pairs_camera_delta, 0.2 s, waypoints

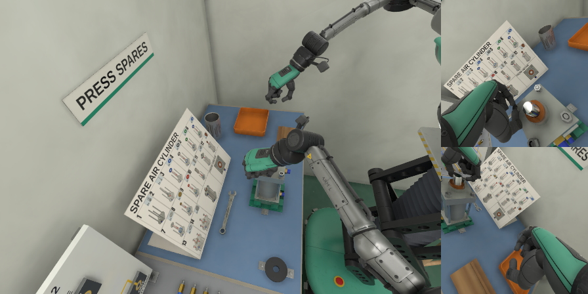R 221 -167 796, 10 67 73, -98 20 -4, 8, tips 17 30 106, 18 64 108, 6 44 74, -10 40 66, -21 39 60. L 117 83 648, 10 67 74, 91 25 -35, 2, tips 18 -34 105, 18 -58 107, 7 -44 71, -10 -40 63, -21 -39 57. Base. Camera 729, -10 -67 -74

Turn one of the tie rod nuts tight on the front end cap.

R: position x=+0 y=+0 z=+0 grip=-1 thumb thumb_x=+0 thumb_y=+0 thumb_z=+0 index index_x=+0 index_y=+0 index_z=+0 middle middle_x=+0 middle_y=-1 middle_z=+0 ring ring_x=+0 ring_y=+0 ring_z=+0 little little_x=+0 little_y=+0 little_z=-1 | L: position x=-1 y=-1 z=+1 rotation rx=+2.2 ry=+14.9 rz=+16.7 grip=-2 thumb thumb_x=+0 thumb_y=-7 thumb_z=-3 index index_x=+1 index_y=+8 index_z=-3 middle middle_x=+0 middle_y=+0 middle_z=-2 ring ring_x=+0 ring_y=+0 ring_z=-2 little little_x=+0 little_y=-1 little_z=-2 | base forward=+0 left=+0 turn_left=+0.0
